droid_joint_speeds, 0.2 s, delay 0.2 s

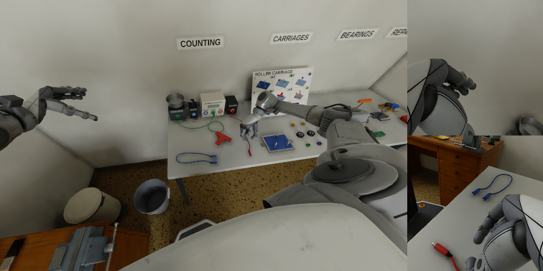R joints 33 67 -54 61 -58 88 91, 465 -446 59, -43 3 -90, 9 100 -1, 11, tips 17 31 122, 18 70 123, 7 47 80, -11 43 71. L joints 29 55 -2 120 -125 61 -111, 617 197 388, 36 -69 -63, -93 -27 -24, 104, tips 9 10 133, 25 -112 135, 7 -113 135, -11 -113 131. Torso joints 784. Base. Camera 126 -29 677, 58 -23 -78, -37 -93 0

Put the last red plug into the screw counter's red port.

[-0.26, 0.12, 0.12, 0.22, 0.16, -0.31, 0.21, 0.90, 0.000, 0.000, 0.000, 0.000, 0.000, 0.000, 0.000, 0.000, 0.000, 0.000, 0.000, 0.000, 0.00, 0.00, 0.00, -0.01, 0.00, 0.00, 0.00, 0.00, 0.000, 0.000, 0.000, 0.000, 0.000, 0.000, 0.000, 0.000, 0.000, 0.000, 0.000, 0.000, 0.000, 0.000, 0.000, 0.00]
